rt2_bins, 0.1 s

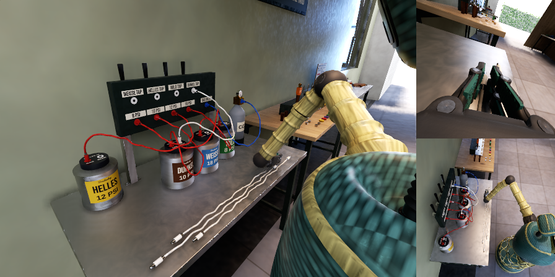R 635 -749 29, 9 -95 -31, -100 -10 0, 14. Base. Camera 81 315 638, 69 -60 -39, -66 -75 0

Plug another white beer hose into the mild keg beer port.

0 126 128 133 128 128 128 255 128 128 128
